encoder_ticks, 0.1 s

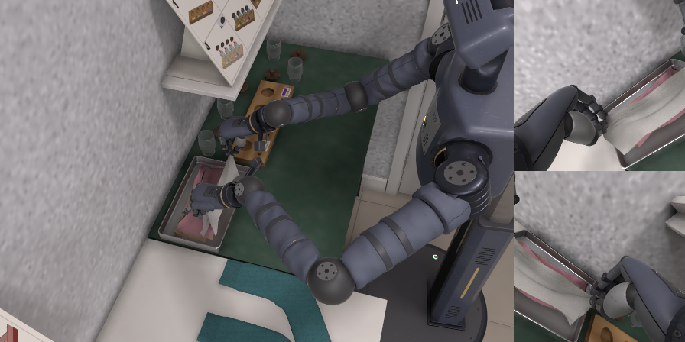R joints 42 7 -43 90 -2 -81 46, 647 -36 150, 22 -1 -97, 97 -5 22, 0, tips 15 33 123, 21 46 124, 4 44 125, -13 47 122, -28 49 109. L joints 73 43 -86 93 36 -48 58, 664 172 152, 22 -4 -97, -96 18 -23, 0, tips 18 -41 122, 21 -57 123, 4 -47 126, -12 -47 121, -27 -89 109. Torso joints 756. Base. Camera 320 950 1372, 15 -60 -79, -98 -18 -5
2526,2128,1556,3069,2026,1129,2571,0,15,33,123,21,46,124,4,44,125,-13,47,122,-28,49,109,2875,2542,1068,3110,2456,1502,2709,0,18,-41,122,21,-57,123,4,-47,126,-12,-47,121,-27,-89,109,756,0,0,2048

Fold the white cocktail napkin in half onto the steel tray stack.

2523,2128,1555,3062,2021,1142,2575,0,16,41,122,20,41,122,4,44,124,-13,47,122,-28,50,109,2868,2541,1068,3107,2448,1506,2713,0,16,-44,121,21,-57,123,4,-44,124,-12,-48,121,-27,-90,109,756,0,0,2048
